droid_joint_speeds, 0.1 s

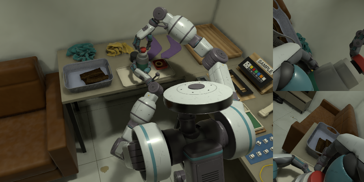R joints 127 24 -67 67 109 -88 -47, 856 -22 1042, 0 -1 -100, -4 100 -1, 37, tips 22 28 153, 30 85 155, 6 85 154. L joints 65 9 -41 110 -47 -70 143, 845 -18 919, 92 -40 0, -40 -92 -2, 78, tips 26 -10 154, 31 -109 155, 6 -108 154. Torso joints 276. Base. Camera -272 370 1890, 65 -20 -73, -28 -96 2

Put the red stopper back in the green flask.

[0.15, 0.31, -0.36, 0.67, -0.67, 0.72, 1.87, 0.80, -0.004, -0.015, 0.005, -0.001, 0.011, 0.004, 0.004, 0.010, 0.002, -0.02, 0.01, 0.00, -0.01, 0.00, 0.01, 0.02, 0.47, 0.000, 0.000, 0.000, 0.000, 0.000, 0.000, 0.000, 0.000, 0.000, 0.009, 0.000, 0.000, 0.00]
